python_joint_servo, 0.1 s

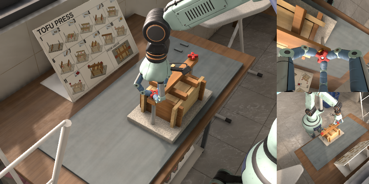R joints -23 2 113 -5 55 -61, 351 145 166, -1 0 -100, 7 100 0, 21, tips 0 -25 132, 12 11 130, -12 9 131. Torso joints 181. Base. Camera -28 767 848, 43 -60 -68, -81 -59 1
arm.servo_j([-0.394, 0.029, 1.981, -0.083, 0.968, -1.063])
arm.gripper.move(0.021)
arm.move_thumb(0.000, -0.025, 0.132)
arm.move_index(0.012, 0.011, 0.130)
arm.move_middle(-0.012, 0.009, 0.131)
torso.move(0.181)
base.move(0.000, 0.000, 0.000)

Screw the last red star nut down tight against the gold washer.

arm.servo_j([-0.396, 0.024, 1.987, -0.089, 0.962, -0.647])
arm.gripper.move(0.007)
arm.move_thumb(0.000, -0.007, 0.122)
arm.move_index(-0.001, -0.004, 0.118)
arm.move_middle(0.003, -0.005, 0.116)
